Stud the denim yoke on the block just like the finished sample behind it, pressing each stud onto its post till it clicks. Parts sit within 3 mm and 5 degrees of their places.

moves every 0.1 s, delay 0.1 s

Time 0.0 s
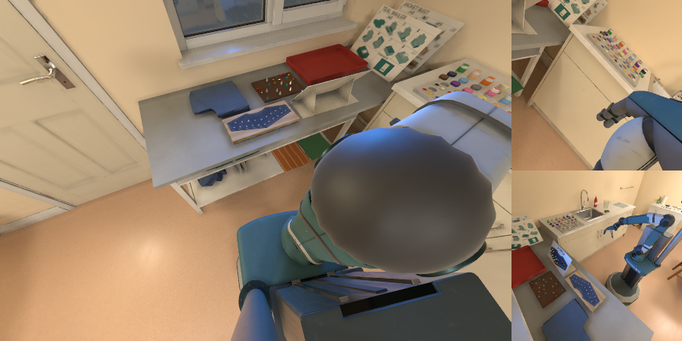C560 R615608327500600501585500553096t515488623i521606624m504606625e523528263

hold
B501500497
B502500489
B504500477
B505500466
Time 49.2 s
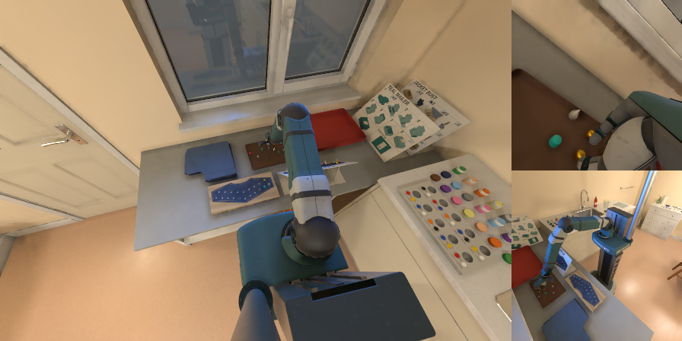C560 R520723431500600500492500600010t515529624i515564626m506543574e530596356

R500511500t500502500i500499500
R500508500
R500505500
R500502500
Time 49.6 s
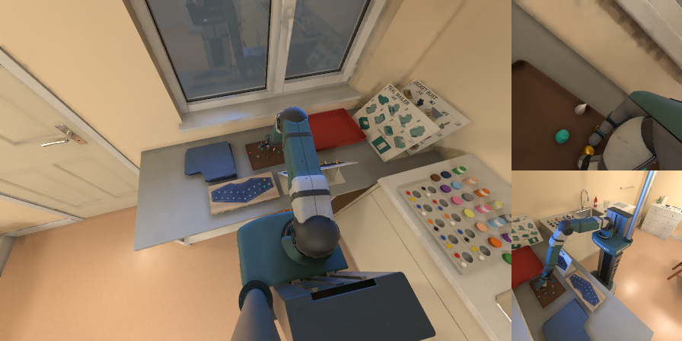C560 R520727431500600500492500600007t515531624i515562626m506543574e530599356

R500502499500500500500t500505500i501494500
hold
Rt500505500i501494500
Rt500501500i501493499
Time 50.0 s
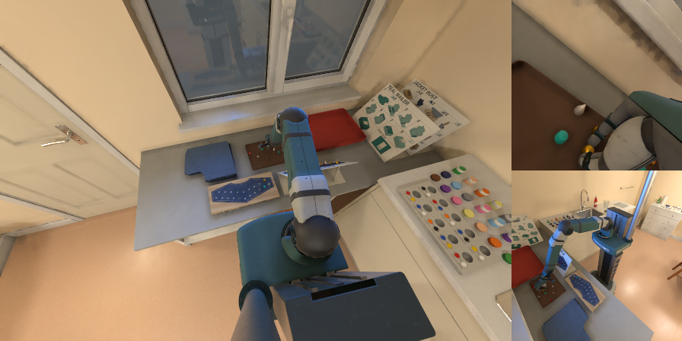C560 R520726432500600501492499600003t515534625i515560627m506543574e530599357

Rt500504499i501493498m500500499
Ri501492497m500500497
Rt500506498i501491497
Rt501506498m500500497
Ri501492498m500500497
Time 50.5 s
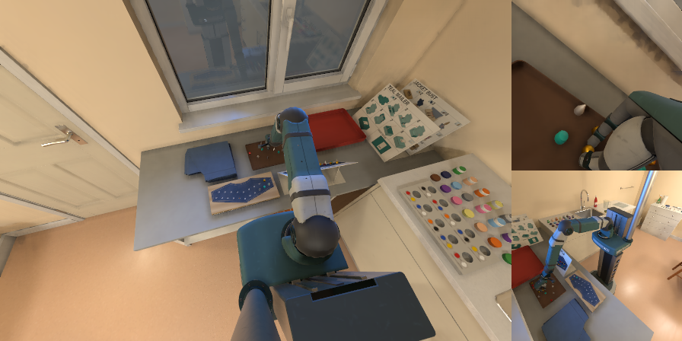C560 R520727432500600501492499600002t515535624i516559626m506544571e530599357

Rm500500497
hold
R500500499
R500491499
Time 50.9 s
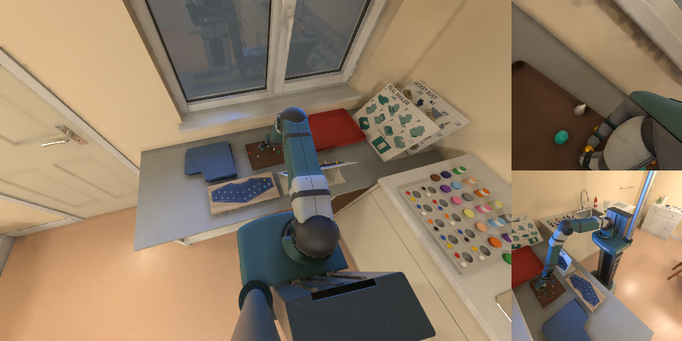C560 R520726432500600501492499600002t515535624i516559626m506544568e530599357

R500479498
R499472493
R497472484500499500500
R493475471500498500500
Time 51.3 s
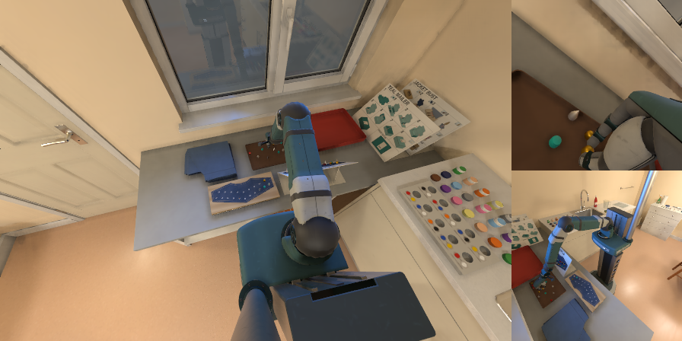C560 R520718429500600500492500600002t515534624i516558626m506544568e530588354

R490480459499498500500
R489489451499497500500
R488496449499496500500
R488500449500496500500
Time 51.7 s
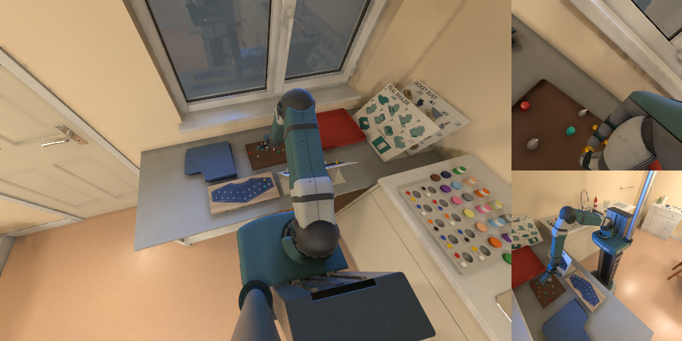C560 R516711412500600500488500599002t515534624i516558626m506544568e527576349

R488500448500496500500
R488501448499496500500
R487500448499495500500
R487501448499495500500
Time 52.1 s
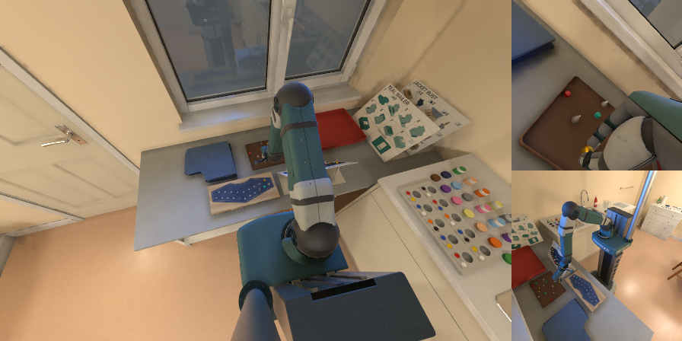C560 R511711390500600501482499598002t515534624i516558626m506544568e522571346

R487501449499494500500
R488501451499494500500
R489502456500494500500
R492506469500496500500
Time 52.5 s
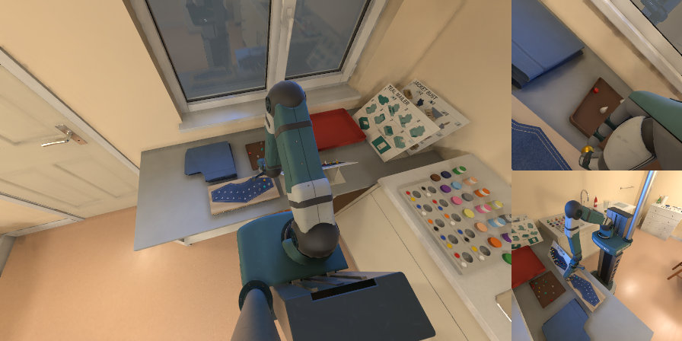C560 R507711369500600500474500597002t515534624i516558626m506544568e516570344

R495509481499498500500
R497506492
hold
R499500500500500500500
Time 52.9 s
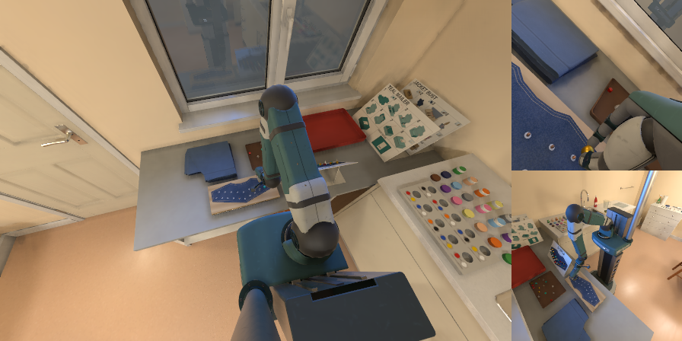C560 R505713362500600500471500596002t515534624i516558626m506544568e514573345

hold
hold
hold
R500508500
R500516500
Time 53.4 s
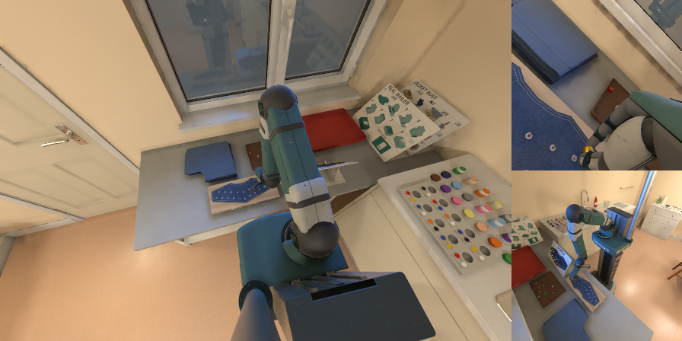C560 R505714362500600500471500596002t515534624i516558626m506544568e514574346

R500515501
R500510500
R500507499
R500505500
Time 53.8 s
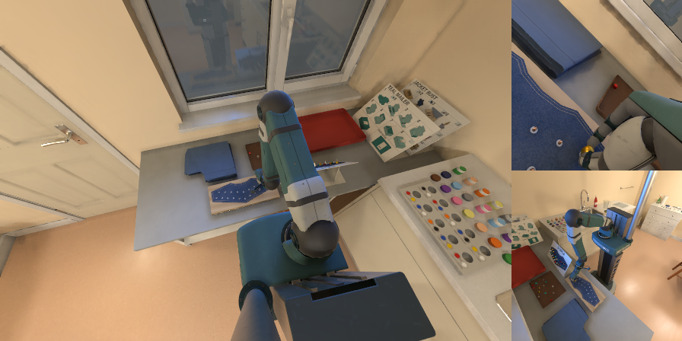C560 R505719362500600500471500596002t515534624i516558626m506544568e513580348

hold
hold
hold
Rt500503499i500497499
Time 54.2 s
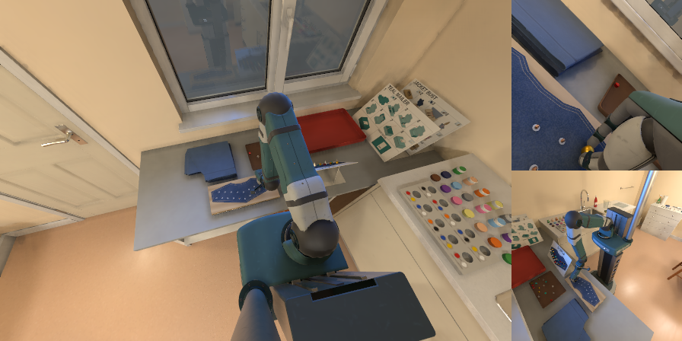C560 R505720362500600500471500596002t515534624i516558626m506544568e513580348

Rt500499500i500499500
Rt500498500i500502500
Rt500496500i499504500
Rt500495500i499507499m500500502
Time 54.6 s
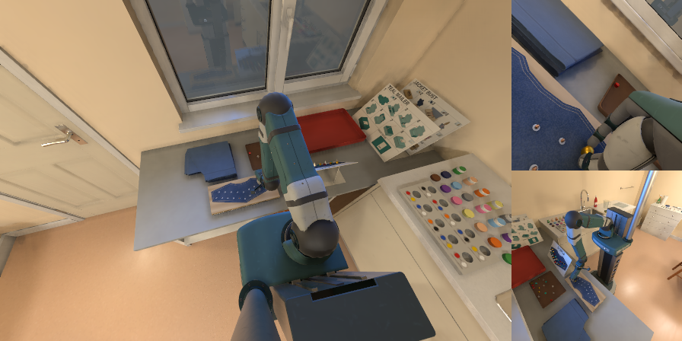C560 R505720362500600500471500596005t515532624i516560626m506544568e513580348

hold
Rt500499500i500503500m500500502
Rm500500502
R500495500i500499500m500500502
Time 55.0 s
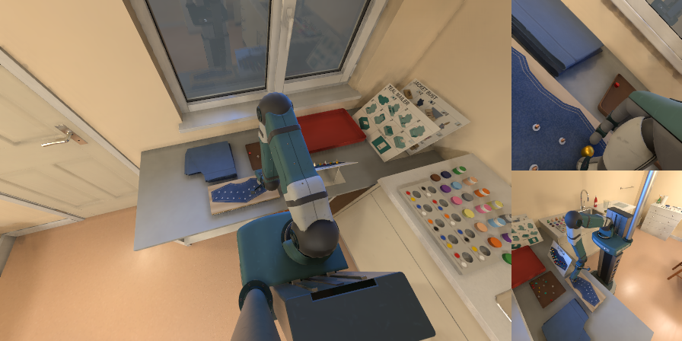C560 R505720362500600500471500596011t515529624i515565626m506544571e513580348

R500484500m500500502
R499478505m500500502
R496479515m500500502
R492485529
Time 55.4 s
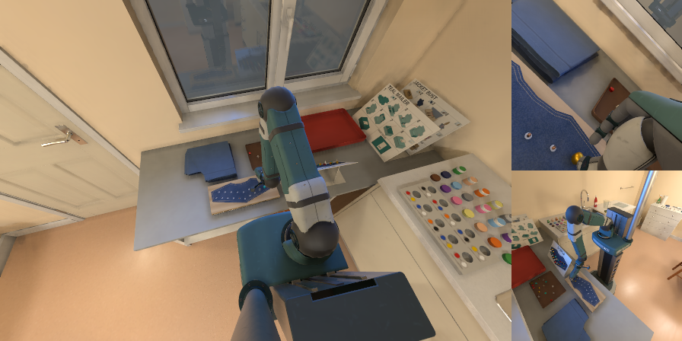C560 R504713365500600500471500596010t515529624i515565626m507543573e514572345

R489492542
R488497550500501500500
R487500552
R487500552
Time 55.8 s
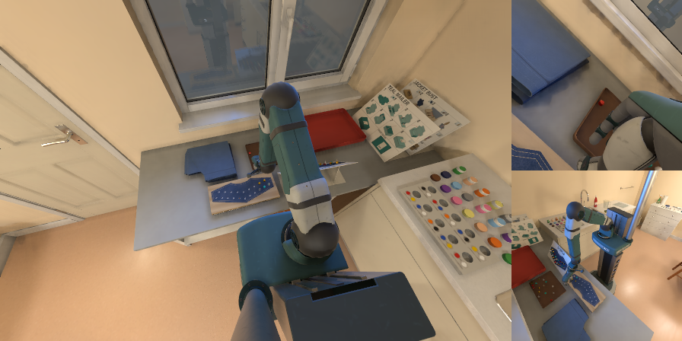C560 R499711384500600499472501596010t515529624i515564626m507543574e515571344

R487499552
R487500551
R487501550
R488505548
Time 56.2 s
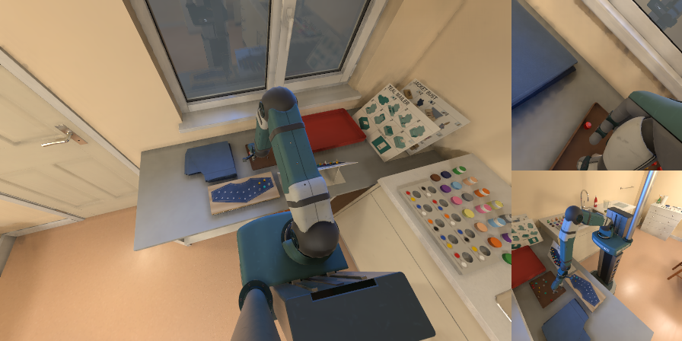C560 R493711406500600499472501596010t515529624i515564626m507543574e514577347

R489511544
R491515534
R495516520
R498512508501501501500
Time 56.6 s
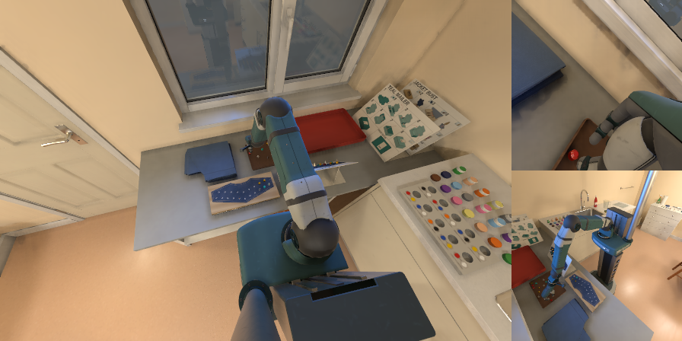C560 R490717420500600499472501596010t515529624i515564626m507543574e514588351

R500506502
hold
hold
R500508499
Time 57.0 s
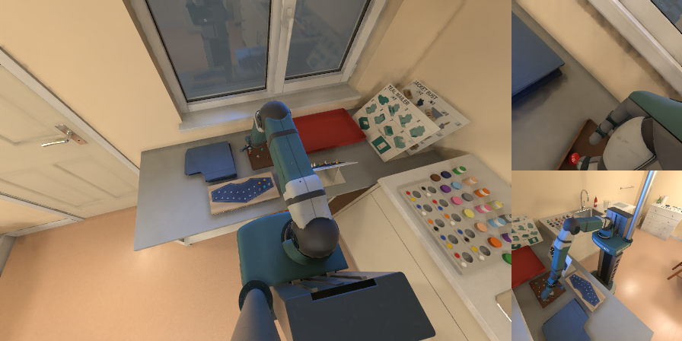C560 R490718421500600500473500596010t515529624i515564626m507543574e514590352

R500515499
R500517499
R500513500t500501500i500499500
R500511500t501505499i501495499m500500499
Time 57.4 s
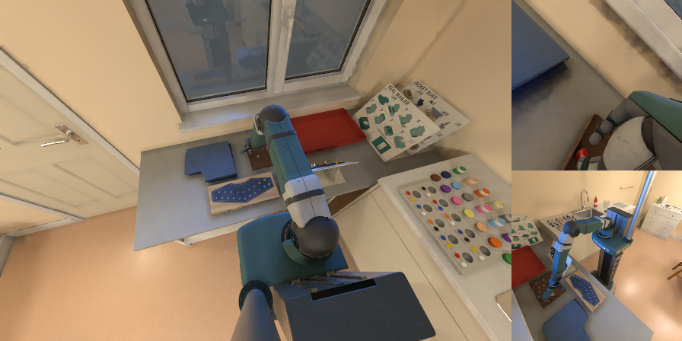C560 R490725420500600500473500596010t515529624i515564626m507543574e513595353

R500509500t500501500i500499500m500500501
R500505500t500501500
Rt500499500
Rt500504500i500496500
hold
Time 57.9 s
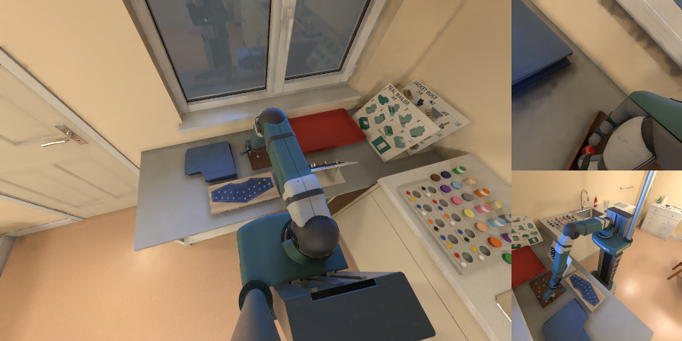C560 R489727421500600500473500596006t515532624i516561625m507543575e513597353

hold
Rt500501500i500499500
Rt500504499i501495499m500500498
Rm500500497
